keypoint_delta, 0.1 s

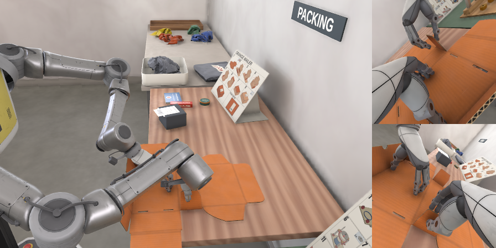R 11 695 719, 0 100 8, -4 -8 100, 24, tips 16 33 133, 25 72 135, 6 74 135, -11 72 131. L -116 740 804, 3 100 0, -99 3 15, 104, tips 9 11 132, 25 -113 135, 6 -112 135, -12 -113 132. Base. Camera 756, 0 51 86, 100 -1 0

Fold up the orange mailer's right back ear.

R503501492500499493499504485t500500501i500497501m500496500r500496500 L502504502493494500484506500t501494501m500497502r500501500 B500500500
